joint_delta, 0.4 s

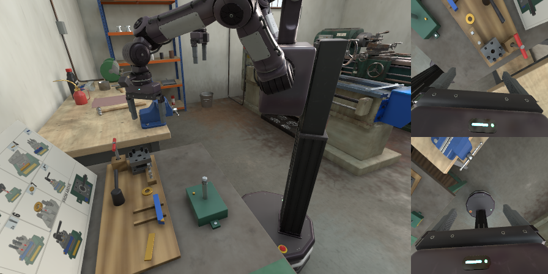R joints 156 3 -124 83 -77 68 157, 443 -20 358, 0 0 -100, 0 -100 0, 110. L joints -22 141 13 92 -68 45 27, 480 415 218, -1 0 -100, 100 -1 -1, 110. Torso joints 692. Base. Camera 60 961 481, 31 -83 -47, -94 -34 -3

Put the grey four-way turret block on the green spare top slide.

R501500500500499501499500 L363480553398520455094500 B500500500
